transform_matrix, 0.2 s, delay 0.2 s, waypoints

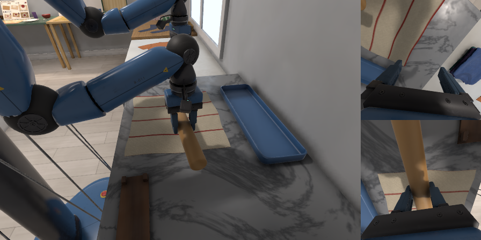R 437 -231 84, 0 0 -100, -97 24 0, 43. L 601 102 170, 0 0 -100, 0 100 0, 94. Base. Camera 241 -606 446, 35 70 -62, 89 -46 -3
right matrix: -0.239 -0.971 -0.004 0.437 -0.971 0.239 0.000 -0.231 0.001 0.004 -1.000 0.084; gripper: 0.043
left matrix: -1.000 0.000 -0.001 0.601 0.000 1.000 0.000 0.102 0.001 0.000 -1.000 0.170; gripper: 0.094
base: 0.000 0.000 0.000

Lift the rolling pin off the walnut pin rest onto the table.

right matrix: -0.253 -0.968 -0.003 0.436 -0.968 0.253 -0.002 -0.231 0.002 0.003 -1.000 0.085; gripper: 0.033
left matrix: -1.000 0.000 0.000 0.600 0.000 1.000 0.000 0.102 0.000 0.000 -1.000 0.171
base: 0.036 0.022 0.016
